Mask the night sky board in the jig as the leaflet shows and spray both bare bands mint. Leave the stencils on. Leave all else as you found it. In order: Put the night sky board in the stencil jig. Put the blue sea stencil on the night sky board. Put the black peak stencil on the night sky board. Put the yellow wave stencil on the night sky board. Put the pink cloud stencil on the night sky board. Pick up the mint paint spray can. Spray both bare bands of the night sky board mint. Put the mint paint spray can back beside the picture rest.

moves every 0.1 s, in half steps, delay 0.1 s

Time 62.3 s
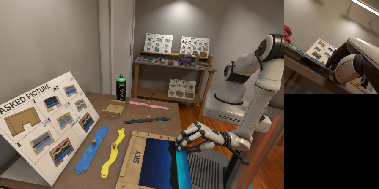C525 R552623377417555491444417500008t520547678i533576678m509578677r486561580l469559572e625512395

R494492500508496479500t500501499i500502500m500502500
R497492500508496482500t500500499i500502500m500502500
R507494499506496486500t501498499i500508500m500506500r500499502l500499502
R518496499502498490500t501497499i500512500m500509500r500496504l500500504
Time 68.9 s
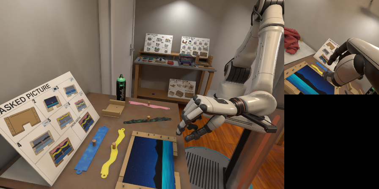C525 R544588358439579493422438491001t529542677i530589678m508540629r487547596l472548588e632477432

R499498499m500501497
R497498491496498498500m500501497
R495498486492498497500m500501497
R492498480489496497500m500500497
R489498474486494497500m500500497
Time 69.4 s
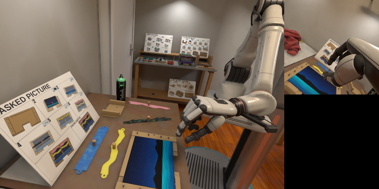C525 R544588356440579490421439492002t529542677i530589678m508541625r487547596l472548588e631477431

R488496467483494494500m500501497
R485496461480492494500m500501497
R484494457479490492500m500501497
R484494454478490491500m500501497
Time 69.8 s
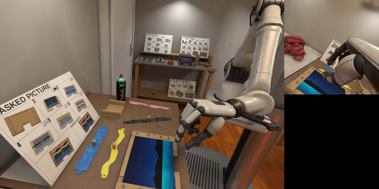C525 R541588348443580478419441496002t529542677i530589678m508542621r487547596l472548588e630478430

R484494451476490489500m500501497
R483494450475488488500m500501497
R483494450473488487500m500501497
R482492449474488484500m500501497
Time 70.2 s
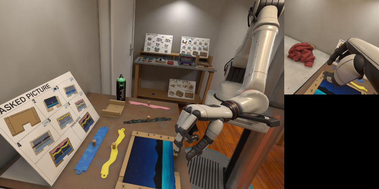C525 R538587335452579461415448499003t529542677i530589678m508543617r487547596l472548588e626479429

R480492450475486482500m500501497
R481494454476486481500m500501497
R483496459478488480500m500501497
R480496461479488475500m500501497
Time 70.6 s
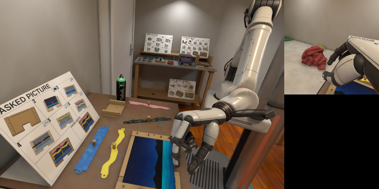C525 R534586323467576443408460499004t529542677i530589678m508545613r487547596l472548588e622481428

R480498467482488475500m500501497
R478500474485490476500m500501497
R479502481488492473500m500501497
R478502488492494471500m500502498
